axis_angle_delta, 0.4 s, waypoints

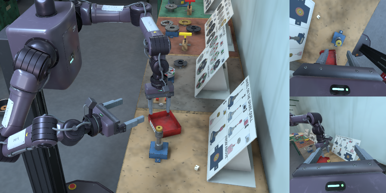R 409 -290 407, 71 70 -8, 71 -71 1, 110. L 484 -42 227, 2 -7 -100, -95 -30 0, 60. Base. Camera 588 -1157 1082, -12 81 -57, 99 14 -1

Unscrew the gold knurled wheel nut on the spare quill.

right position: 0.0 0.0 0.0; rotation: -0.55 -0.82 0.14 0.1
left position: 0.0 -1.9 -3.9; rotation: 0.95 0.31 0.02 4.1
base: 0.0 0.0 0.0
